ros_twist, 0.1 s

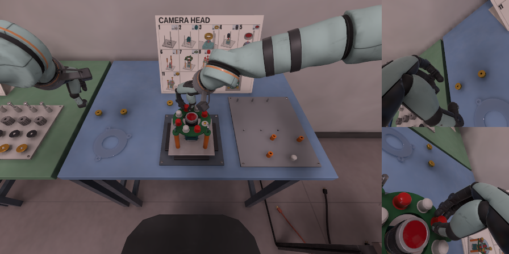R 484 16 126, 3 0 -100, 59 81 2, 10, tips 13 28 104, 21 48 105, 6 53 105. L 447 285 203, 0 -1 -100, -94 -34 0, 25, tips 13 -13 91, 13 -66 91, 5 -36 63. Base. Head 0 48. Camera 131 1 511, 58 0 -82, 0 -100 0

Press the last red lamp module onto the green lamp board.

right_twist: {linear: {x: 0.000, y: 0.000, z: 0.000}, angular: {x: 0.00, y: 0.00, z: 0.00}}
right_gripper: {position: 0.000}
right_thumb: {thumb_x: 0.000, thumb_y: 0.000, thumb_z: 0.000}
right_index: {index_x: 0.000, index_y: 0.000, index_z: 0.000}
right_middle: {middle_x: 0.000, middle_y: 0.000, middle_z: 0.000}
left_twist: {linear: {x: 0.000, y: 0.000, z: 0.000}, angular: {x: 0.00, y: 0.00, z: 0.00}}
left_gripper: {position: 0.025}
left_thumb: {thumb_x: 0.000, thumb_y: 0.000, thumb_z: 0.000}
left_index: {index_x: 0.000, index_y: 0.000, index_z: 0.000}
left_middle: {middle_x: 0.000, middle_y: 0.000, middle_z: 0.000}
cmd_vel: {linear: {x: 0.000, y: 0.000}, angular: {z: 0.00}}
head: {pan: 0.00, tilt: 0.00}
